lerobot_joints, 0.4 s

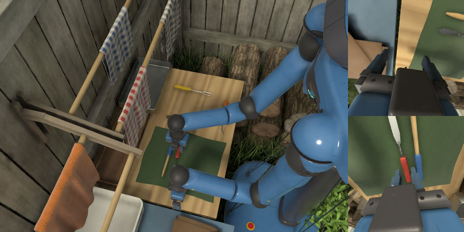R joints -30 26 73 0 -99 -58, 523 41 47, 0 0 -100, 100 -4 0, 28. L joints 8 4 110 0 -114 -8, 447 268 81, 0 0 -100, 0 -100 0, 94. Torso joints 704. Base. Camera 289 687 1423, 19 -50 -85, -96 -28 -5
{"right_j1.pos": -30.0, "right_j2.pos": 25.9, "right_j3.pos": 73.0, "right_j4.pos": 0.1, "right_j5.pos": -98.8, "right_j6.pos": -57.6, "right_grip.pos": 30, "left_j1.pos": 8.2, "left_j2.pos": 4.5, "left_j3.pos": 109.6, "left_j4.pos": 0.0, "left_j5.pos": -114.1, "left_j6.pos": -8.2, "left_grip.pos": 100, "t1.pos": 703.9, "forward.pos": 0.0, "left.pos": 0.0, "turn_left.pos": 0.0}

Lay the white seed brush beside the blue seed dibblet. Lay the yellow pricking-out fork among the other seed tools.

{"right_j1.pos": -26.4, "right_j2.pos": 23.8, "right_j3.pos": 76.3, "right_j4.pos": 0.2, "right_j5.pos": -100.0, "right_j6.pos": -53.1, "right_grip.pos": 33, "left_j1.pos": 8.0, "left_j2.pos": 4.5, "left_j3.pos": 109.6, "left_j4.pos": 0.0, "left_j5.pos": -114.1, "left_j6.pos": -8.0, "left_grip.pos": 97, "t1.pos": 703.9, "forward.pos": 0.0, "left.pos": 0.1, "turn_left.pos": 0.0}
